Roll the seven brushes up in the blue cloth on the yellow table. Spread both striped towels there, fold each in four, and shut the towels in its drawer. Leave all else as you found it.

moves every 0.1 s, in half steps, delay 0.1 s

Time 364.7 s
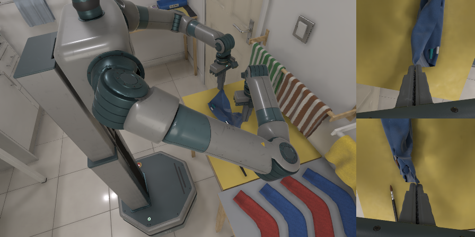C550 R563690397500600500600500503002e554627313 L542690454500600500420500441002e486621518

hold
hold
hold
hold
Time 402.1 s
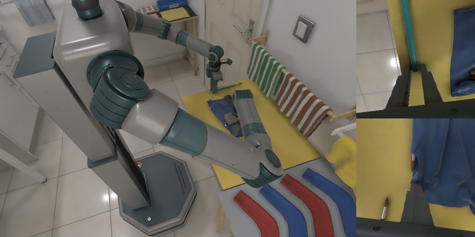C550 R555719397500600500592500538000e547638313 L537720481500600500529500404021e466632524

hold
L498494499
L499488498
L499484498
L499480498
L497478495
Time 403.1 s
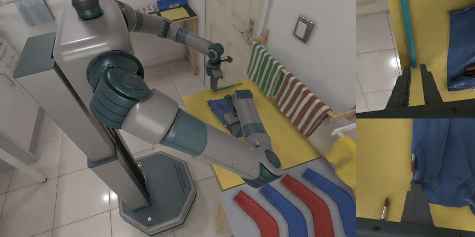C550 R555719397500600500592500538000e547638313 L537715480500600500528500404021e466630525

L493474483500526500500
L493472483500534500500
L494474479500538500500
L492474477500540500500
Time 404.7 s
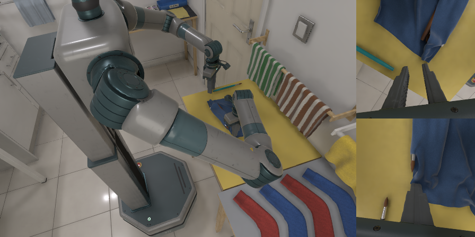C550 R555719397500600500592500538000e547638313 L531702465500600500445500417033e473623526

L487490467500542500500
L489492467500542500500
L488494469500540500504
L488494471500538500500
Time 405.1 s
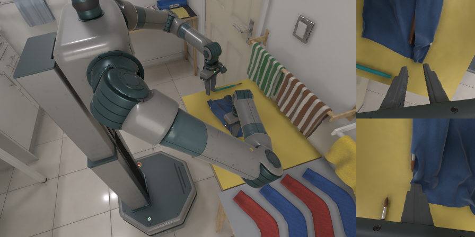C550 R555719397500600500592500538000e547638313 L530701460500600500427500432037e475623525

L488496471500534500500
L489496474500532500500
L491498474500530500503e519492491
L492498477500528500500
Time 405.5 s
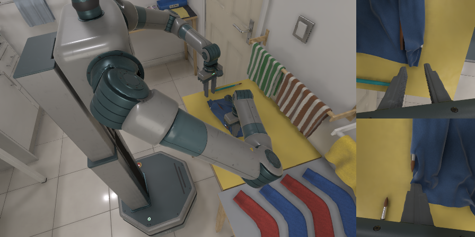C550 R555719397500600500592500538000e547638313 L528701455500600500414500448040e478622523

R499504498 L492500479500526500500
L491502483500524500500
R499502498 L492502485500520500500
L495502490500514500500
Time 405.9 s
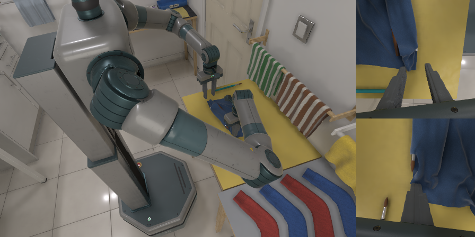C550 R555719397500600500592500538000e547638313 L527701452501600500409501459040e480621522

L498500493
hold
hold
hold
L507502498500500500504
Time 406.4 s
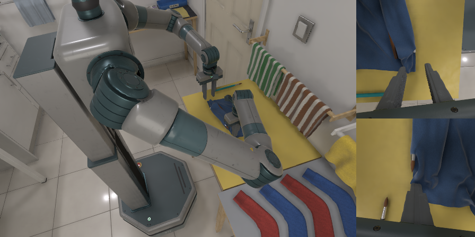C550 R555719397500600500592500538000e547638313 L527701452500600500407500463040e481622522

L517504499500498500503
L527508500
L535512500500496500500
L540514499
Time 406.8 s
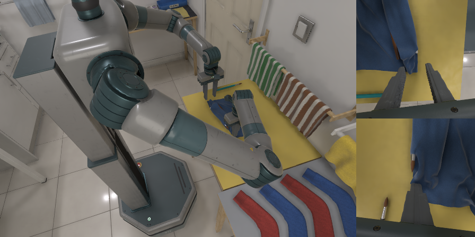C550 R555719397500600500592500538000e547638313 L529702452500600500407500463043e482622521

L542514500500496500500
L539512501500496500505
L533510502
L521506500501498498497
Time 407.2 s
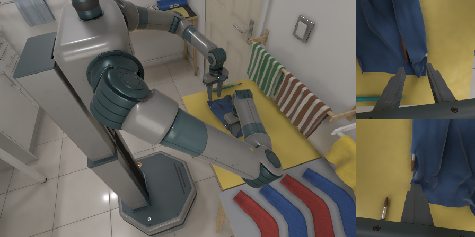C550 R555719397500600500592500538000e547638313 L535705452500600500408500461048e484623518

hold
hold
L501500498
hold
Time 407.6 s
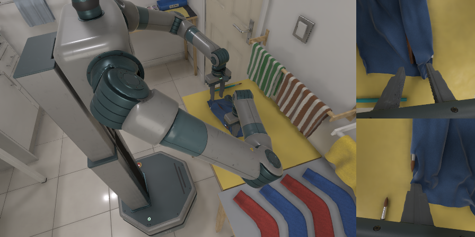C550 R555719397500600500592500538000e547638313 L538705452501600500408500460045e486623517

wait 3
L498498499
L498498499500500500503
R499496498 L495498503
R499484496500500500514 L489500509502502501494
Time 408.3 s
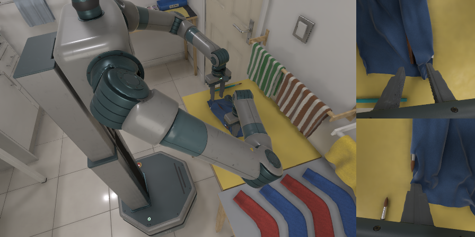C550 R555719397500600500592500538000e547638313 L538706452501600500408501460048e486623517

R503470497500500500510 L482502518
R507454496501500498517 L475504526502502501494
R513446498 L470504531499502502500
R516444496500502500512 L467504532499504502500
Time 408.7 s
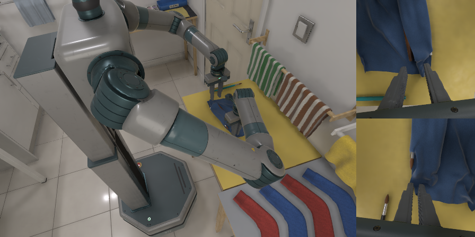C550 R555716396500600500592500538025e548637313 L536706454500600501408501461036e484623519

R520448498 L470504529
R518454497500502500500 L473504527500504500500
R511466497 L480502519
L486500511500502500503
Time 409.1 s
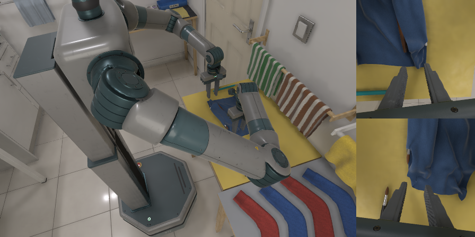C550 R558708396500600500593500538037e550633312 L532707459500600500407500463036e479622523

hold
L498498499500500500495
hold
R499498498
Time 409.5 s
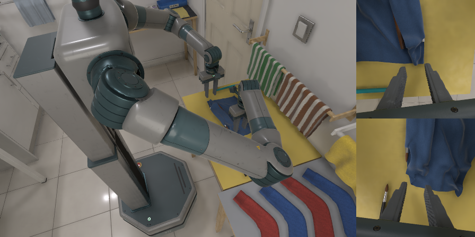C550 R559706396500600500593500537037e551632312 L530707460500600500407500463035e477622524

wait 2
L498504499
L498512499500498500497
L499522498500496500507
L499526498500496500506
